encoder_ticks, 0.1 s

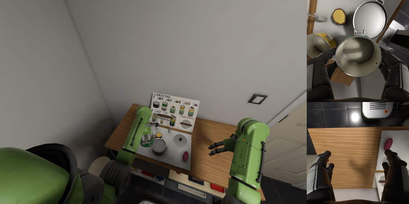R joints 14 -23 91 46 116 153 12, 467 -294 218, 0 0 -100, 0 100 0, 126, tips 18 -74 147, 18 74 147, -18 74 147, -18 -74 147. L joints -1 -24 83 49 52 -137 77, 478 191 155, 0 0 -100, -91 -41 0, 100, tips 19 60 148, 18 -56 147, -18 -56 147, -18 58 147. Torso joints 834. Base. Camera 114 24 829, 72 22 -65, 29 -96 0
2207,1789,3082,2577,3365,3787,2182,126,18,-74,147,18,74,147,-18,74,147,-18,-74,147,2039,1775,2991,2601,2641,488,2926,100,19,60,148,18,-56,147,-18,-56,147,-18,58,147,834,0,0,2048

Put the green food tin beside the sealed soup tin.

2208,1789,3082,2577,3365,3787,2182,126,18,-74,147,18,74,147,-18,74,147,-18,-74,147,1979,1788,2983,2595,2643,485,2880,85,18,54,149,18,-42,148,-18,-42,148,-18,41,148,834,0,0,2048
